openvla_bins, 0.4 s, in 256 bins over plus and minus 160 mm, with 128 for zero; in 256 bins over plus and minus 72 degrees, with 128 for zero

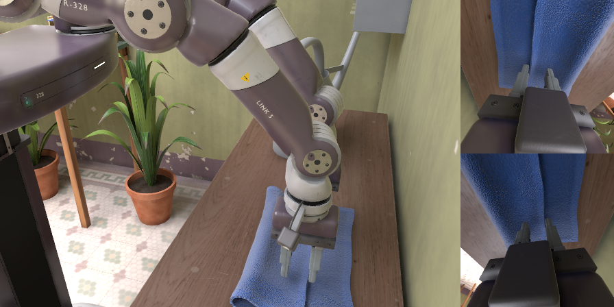R 114 190 652, -1 88 48, 97 13 -22, 34. L 157 117 786, 0 88 48, -96 -13 23, 35. Base. Camera 518, -1 -88 -48

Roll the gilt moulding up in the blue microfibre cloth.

121 109 119 128 128 128 133 117 108 119 127 129 126 150 128 128 128
